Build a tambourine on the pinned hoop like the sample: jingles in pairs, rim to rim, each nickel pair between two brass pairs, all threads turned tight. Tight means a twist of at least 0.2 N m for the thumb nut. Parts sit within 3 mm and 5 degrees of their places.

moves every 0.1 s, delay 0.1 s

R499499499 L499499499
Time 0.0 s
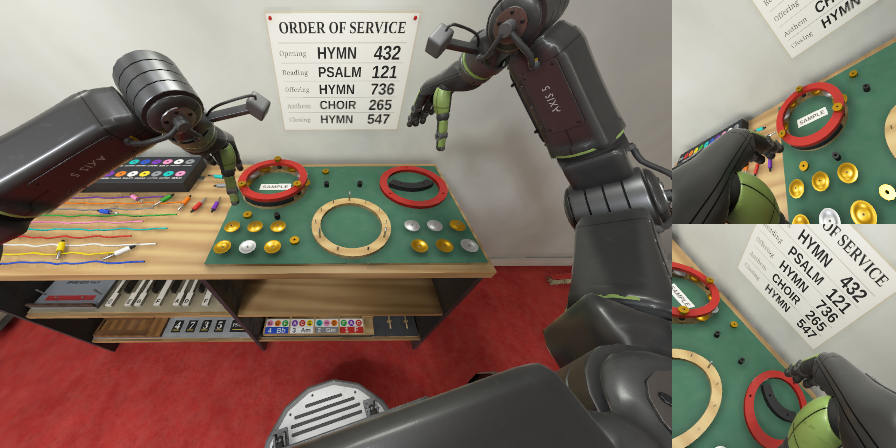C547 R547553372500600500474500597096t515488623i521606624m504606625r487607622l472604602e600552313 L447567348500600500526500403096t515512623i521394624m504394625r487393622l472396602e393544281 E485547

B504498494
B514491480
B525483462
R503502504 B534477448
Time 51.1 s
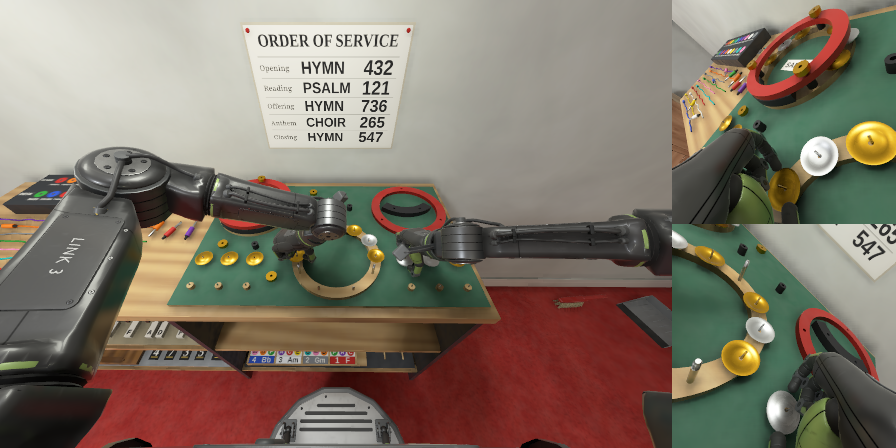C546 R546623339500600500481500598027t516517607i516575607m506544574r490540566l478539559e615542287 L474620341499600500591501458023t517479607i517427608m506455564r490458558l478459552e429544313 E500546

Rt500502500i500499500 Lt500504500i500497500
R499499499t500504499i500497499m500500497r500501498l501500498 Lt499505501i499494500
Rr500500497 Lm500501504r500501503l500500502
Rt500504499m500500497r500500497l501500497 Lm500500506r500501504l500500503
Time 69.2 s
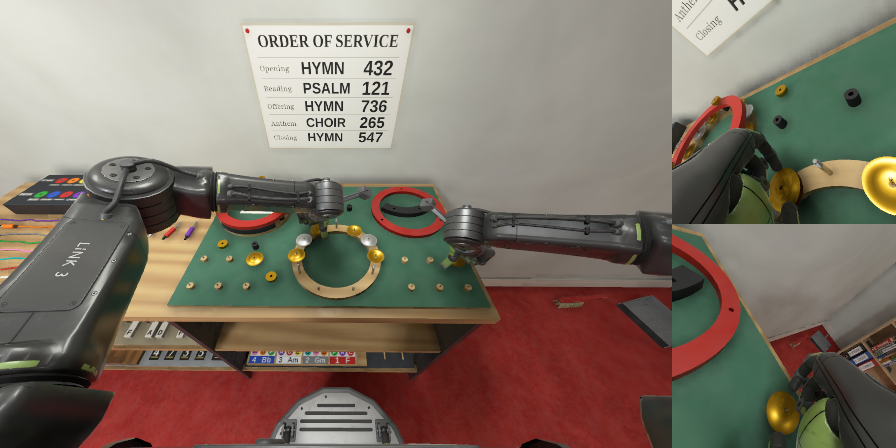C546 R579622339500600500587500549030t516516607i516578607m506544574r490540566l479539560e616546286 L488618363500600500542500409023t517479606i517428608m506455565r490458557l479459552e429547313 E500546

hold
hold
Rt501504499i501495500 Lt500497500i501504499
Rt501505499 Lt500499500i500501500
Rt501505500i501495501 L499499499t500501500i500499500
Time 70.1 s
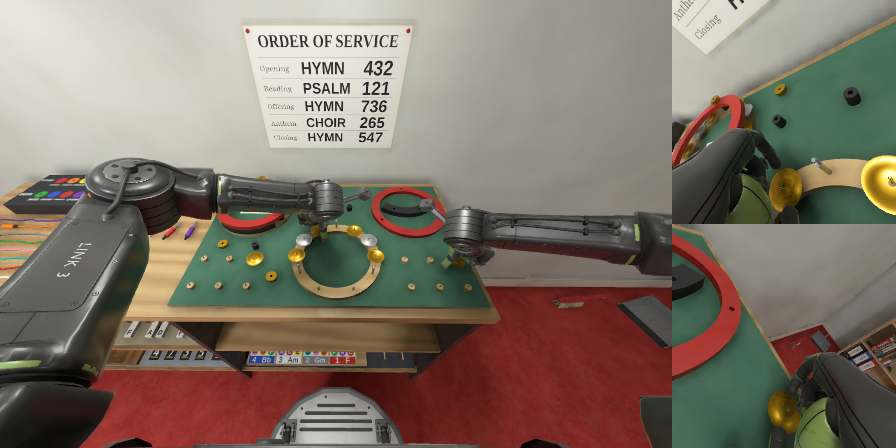C546 R579623339500600500587500549023t517520606i517573607m506544573r490540564l479539558e616546286 L488619363500600500542500409029t515483607i516423608m506455565r490458557l479459552e429548313 E500546

Rm500500497r500500497l501501497 Lm500500506
Ri500496499m500500497r500500497 L499498499m500501505r500500502l501502503
R499495499m500500497l500500498 L499491499r500500502l501502503
R497489499m500500497r500501497l500500498 L497484498500501500500r500500502
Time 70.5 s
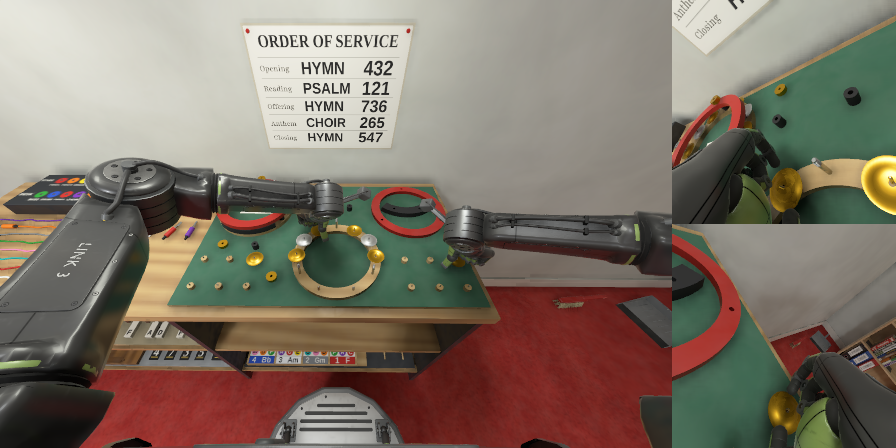C546 R579623339500600500587500549022t516521606i517573607m506544569r490540561l479540555e616546286 L488618363500600500542500409031t516485607i516422608m506456573r490459562l479461556e429548313 E500546

R489479499m500500497e496489504 L487481492500509500500m500500501r500500502l500500502
R478474500 L476482485500519500500r500500502
R463478501t500503499m500501498r500501499l500501499 L467488481500527499500r500500502e446487479
R452486501 L462495477499532499500r500500502l500499501e440491471
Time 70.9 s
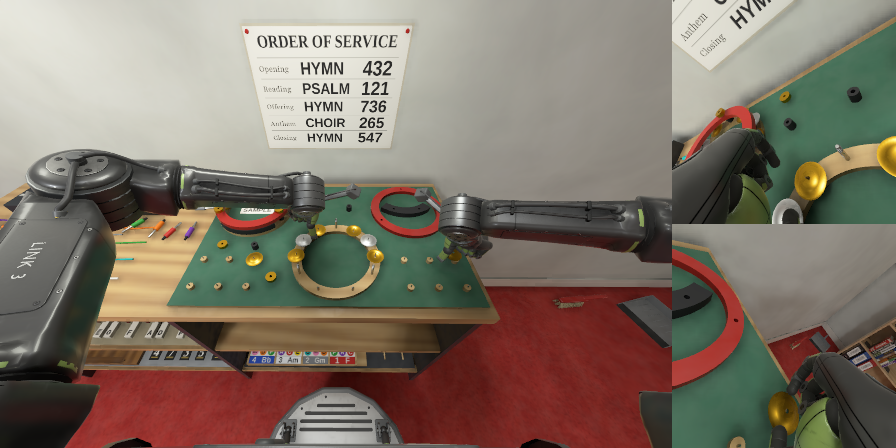C546 R572614339500600500587500549022t517521606i517573607m506544566r490541558l479540553e614543288 L481611359500600500523500403031t516485607i516422608m506457574r490459564l478462559e418543310 E500546

R448493502 L462498476499533499500
R447498502500499500500e459499532 L463499476499533499500
R447501501e455501530 L462501475499533500500
R448500501e455502526 L462502475500533500500l501500500
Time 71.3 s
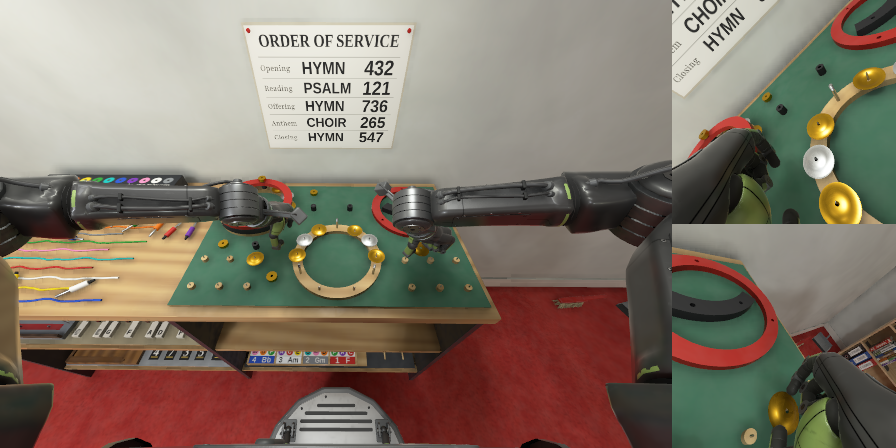C546 R550612340500600500587500549022t517522606i517573607m506545565r490542558l478541553e599541301 L464610349500600499473500404031t516485607i516422608m506457574r490459566l478461560e393541295 E500546

R454501501 L467504478500531500500
R461503501 L471506481499527500500
R471503501500499501500 L478506486500521500500
R481503500 L486505490500516500500
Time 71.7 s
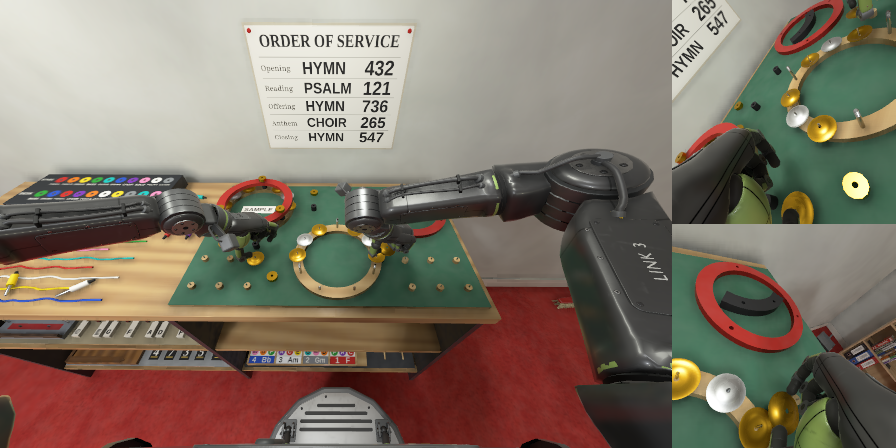C546 R531613341500600500587499550022t517522606i517573607m506545565r490542558l478541553e581543311 L450613340500600500435500424031t516485607i516422608m506457574r490459566l479461560e379542278 E500546

R491501500 L493503494500509500500
R498500500500500500500
hold
hold
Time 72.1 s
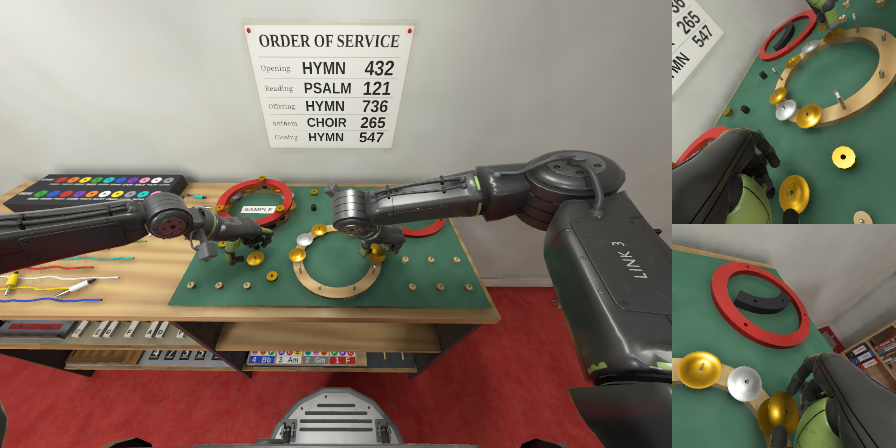C546 R527614341500600500587500550022t517522606i517573607m506545564r490542558l478541553e576544313 L447614339501600500427500431031t516485607i516422608m506457574r490459566l479461560e376543273 E500546

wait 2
R502499499 L502499499
R503499499 L502499498
hold
L501499499
hold
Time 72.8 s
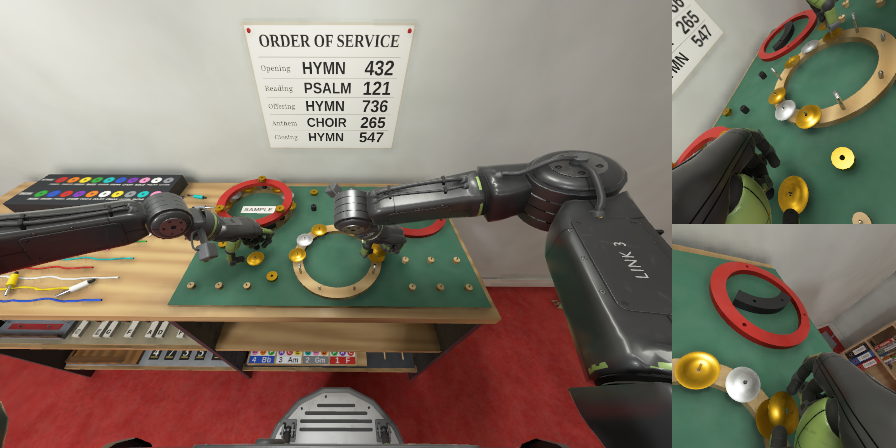C546 R527614341500600500587500550022t517522606i517573607m506545565r490542558l478541553e576544312 L447614338500600500427500431031t516485607i516422608m506457574r490459566l479461560e376543273 E500546

hold
R500505499 L499500501
R499510498 L497502502
R500510498 L498508501
R501507500 L500512499
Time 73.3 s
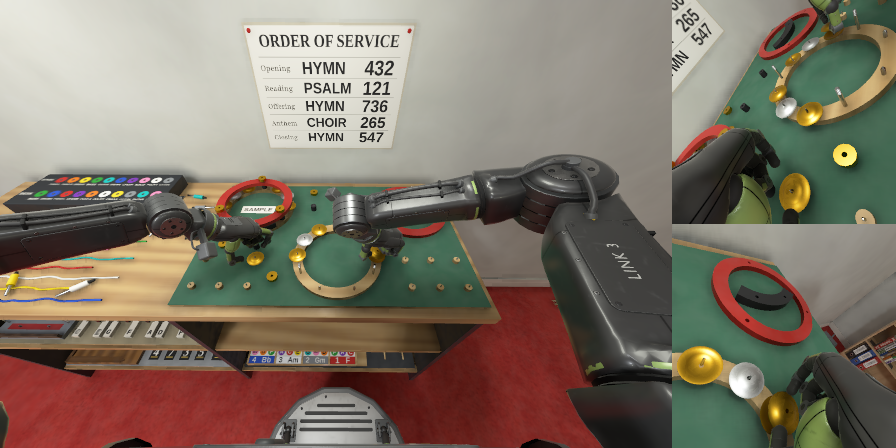C546 R527617341500600500586500550022t517522606i517573607m506545564r490542558l478541553e576546313 L446615339500600500427500431031t516485607i516422608m506457574r490459566l479461560e376543273 E500546

R501506500 L501511499
R501505499 L501509499e504499506
R501503499 L501506499e502498503
Re499497500 L501503499
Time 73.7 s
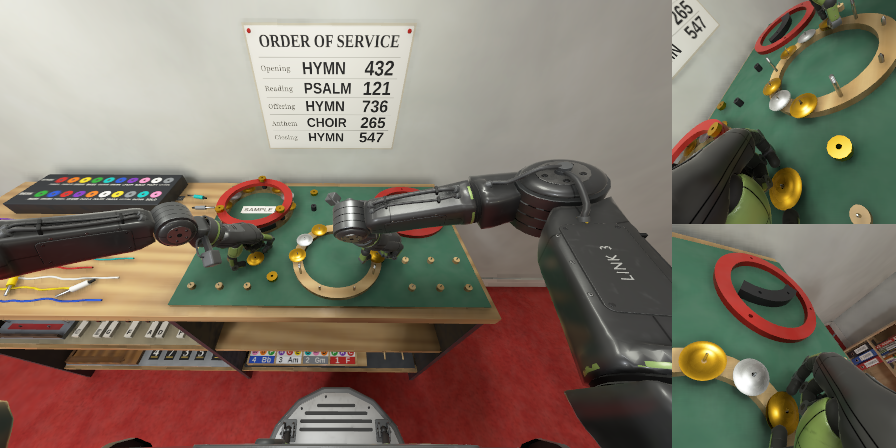C546 R527620341500600500586500550022t517522606i517573607m506545564r490542558l478541553e575548313 L447621339500600500427500431031t516485607i516422608m506457574r490459566l479461560e377545275 E500546

hold
hold
L501499500
hold
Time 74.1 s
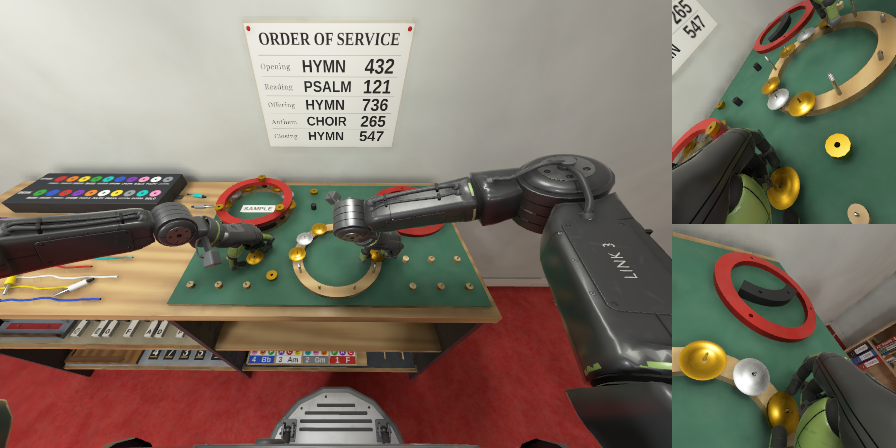C546 R527619341500600500586500550022t517522606i517573607m506545564r490542558l478541553e575546313 L446620339500600500427500431031t516485607i516422608m506457574r490459566l479461560e377544275 E500546

Rt500502500 L501499499t501495499i501505499
Rt500501500i500499500
Rt500499500i500501500 Li500505500
Rt499497500i499504500 Lt500499500i499500500
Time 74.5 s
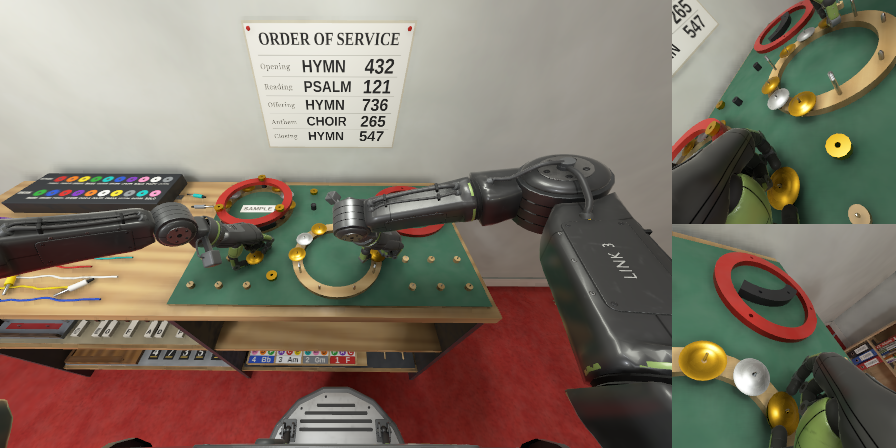C546 R527619341500600500586500550022t516521606i517573607m506545564r490542558l478541553e575546313 L446620339500600500427500431025t517481606i517426607m506457574r490459566l479461560e377544275 E500546

Rt498495500i499506500 Lt500498500i500502500m500500499r500500499l500500499
Rt500495501 Lt500497500i501504499m500500497r500500497l500500497
Ri500502500m500499505r500499504l500500502 Lt500497499
Rm500500506l500500503 Lt500496499i500505499m500500497r500500497l501500497
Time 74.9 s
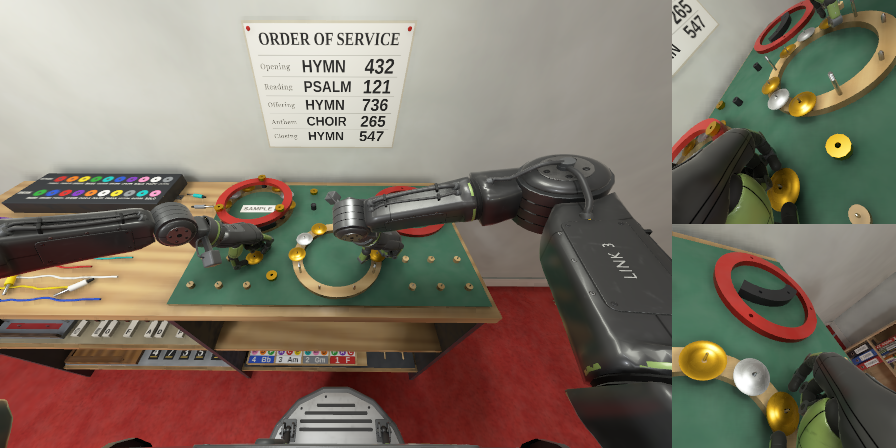C546 R527619341500600500586500550030t516516607i516578607m506545565r490542558l478541553e575546313 L446620339500600500427500431023t516479607i517427607m506457572r490459564l479461558e377544275 E500546

R501498499m500500506l500499503 Lm500500497r500500497
R501491499m500499505r500500502l500500503 L501494499m500500497l501499498
R501483500500499500500r500500502l500500502 L502488499m500500497r500500497l500500498
R504472502500492500500r500500502 L508478502
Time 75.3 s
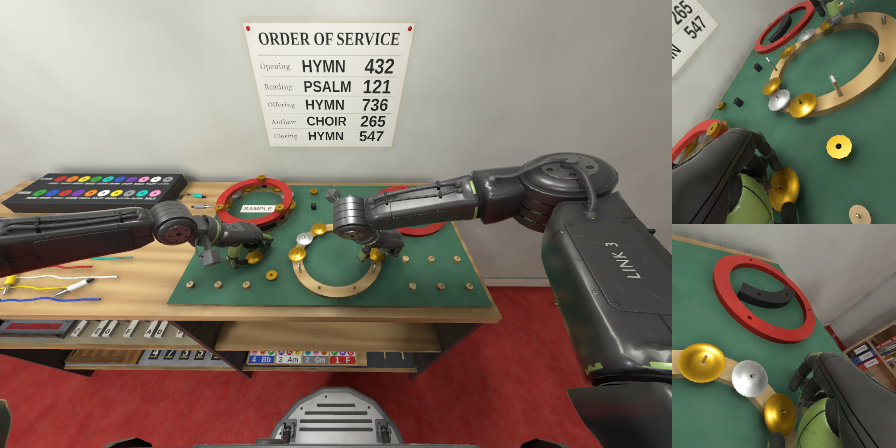C546 R527616341500600500586500550031t516515607i516578608m506544573r490541562l478540557e575545313 L446619339500600500427500431022t516479606i516427608m506457568r490460561l479460555e377544275 E500546

R509464505500484500500m500500501r500500502l500500501 L517472505500499501500m500500497r500499498l500499498
R516461512500478500500r500500502 L531474509
R522463520500473500500r500500502e537477481 L542481514500498500500
R530474527501471500500l501499502e541485477 L547489516500497500500m500499499r500499499l500499499
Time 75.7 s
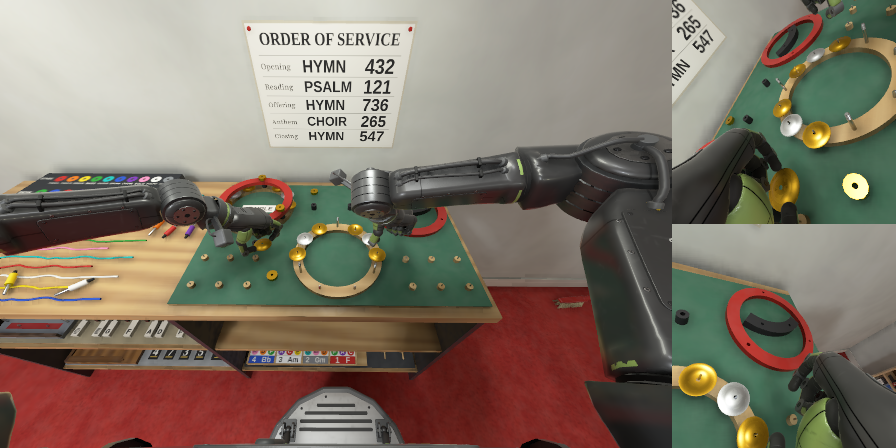C546 R532601346500600500570500571030t516515607i516578608m506543574r490541565l478541558e584537309 L456609343500600500428500430022t516479606i517427608m506456565r490459559l479459553e380540279 E500546

R535486532501471500500e543495474 L549496517
R537495534500471500500l501499501e538504475 L549500516501498500500
R536498534501471500500e534508476 L549498516501497500500
R534501531501474500500 L549498516
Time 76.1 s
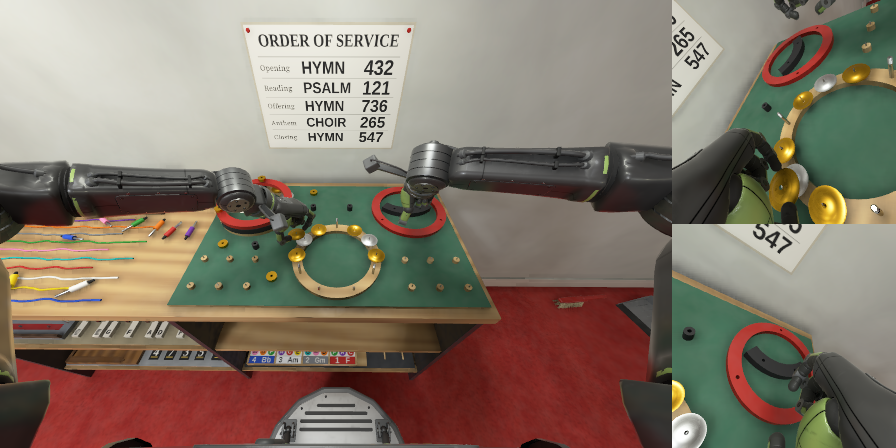C546 R546597360500600499532501595030t516515607i516578608m506543574r490541566l479539560e601534298 L477608350500600499431499428023t516479606i517427608m506456564r490458558l478459552e395536295 E500546

R529504526501478500500 L549499516501498500500
R521503520501483500500 L548500517501497500500
R514502513501489500500 L546501516e546504520
R507501506501495500500 L541505514501498500500e544505516
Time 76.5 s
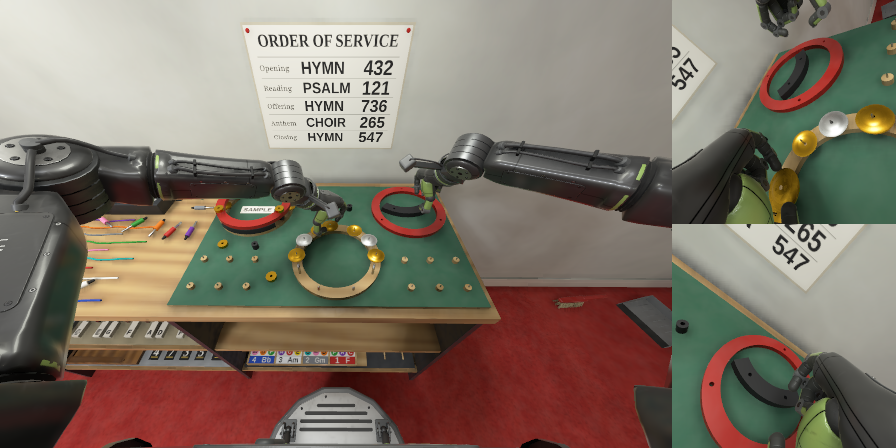C546 R556598370500600499504501600030t516515607i516578608m506543574r490541566l479539559e610538292 L496608357499600499433499425023t516479606i517427608m506456564r490458558l478459552e413537307 E500546

L535508512501498500500e538509512
L525508508e529509508
R498499498500500500500 L516505505501499499500
L507502502
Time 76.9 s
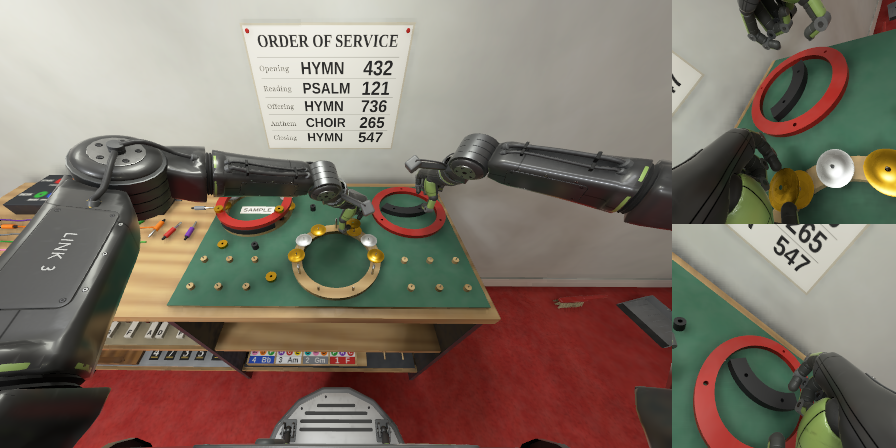C546 R558599372500600500500500600030t516515607i516578608m506543574r490541566l479539559e610539291 L513612363499600500435499424023t516479606i517427608m506456564r490458558l478459552e430540313 E500546

hold
hold
L498499499500500500500
hold
hold
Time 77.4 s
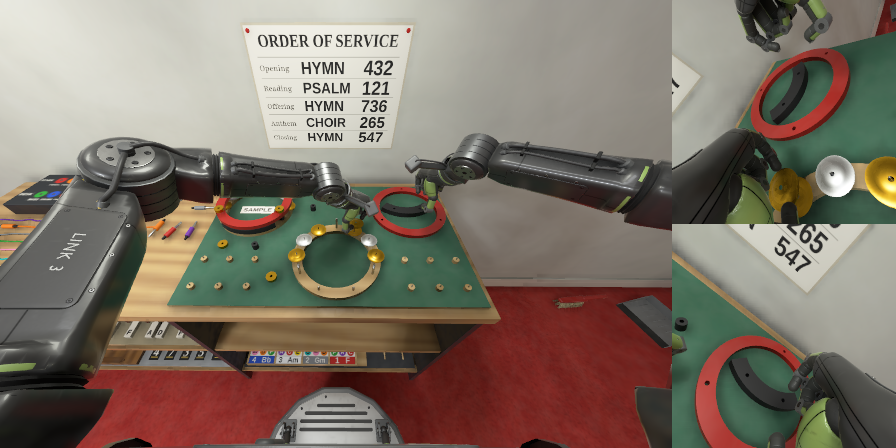C546 R558599372500600500500500600030t516515607i516578608m506543574r490541566l479539559e611539291 L515613363500600500435500424023t516479606i517427608m506456564r490458558l478459552e432541313 E500546

hold
R498499499 L498499499
R497498499
hold
hold
